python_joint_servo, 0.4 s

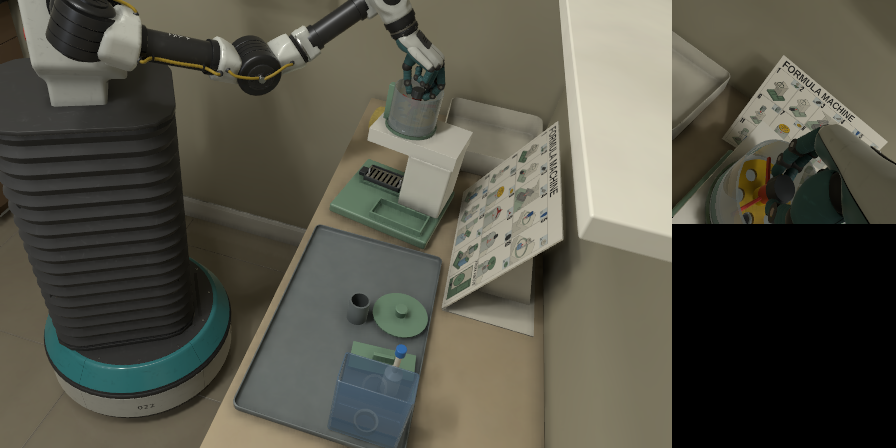R joints 68 -10 58 -28 -93 33, 690 -193 1060, 0 0 -100, 83 -56 0, 23, tips 15 27 124, 24 64 126, 7 66 125, -10 40 58, -21 40 53. Torso joints 319. Base. Camera 158 -1181 1633, 27 69 -67, 96 -27 11
arm.servo_j([1.185, -0.182, 1.019, -0.495, -1.628, 0.576])
arm.gripper.move(0.023)
arm.move_thumb(0.015, 0.027, 0.124)
arm.move_index(0.024, 0.064, 0.126)
arm.move_middle(0.007, 0.066, 0.125)
arm.move_ring(-0.010, 0.040, 0.058)
arm.move_little(-0.021, 0.040, 0.053)
torso.move(0.319)
base.move(0.000, 0.000, 0.000)

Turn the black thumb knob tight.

arm.servo_j([1.307, -0.217, 0.712, -0.688, -1.702, 1.077])
arm.gripper.move(0.008)
arm.move_thumb(0.015, 0.029, 0.124)
arm.move_index(0.024, 0.063, 0.125)
arm.move_middle(0.007, 0.064, 0.124)
arm.move_ring(-0.010, 0.041, 0.057)
arm.move_little(-0.021, 0.041, 0.052)
